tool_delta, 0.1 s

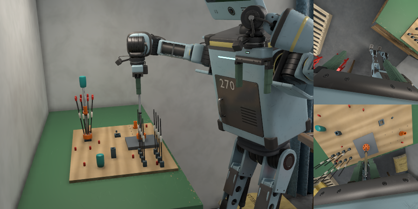R -95 361 1641, 0 100 -1, -5 1 100, 20. L 287 247 1132, 0 100 0, -50 0 86, 110. Base. Camera 625, -1 25 97, 100 4 0

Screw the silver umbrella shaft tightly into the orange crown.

R500500500499499445500 L500500500 B500500500
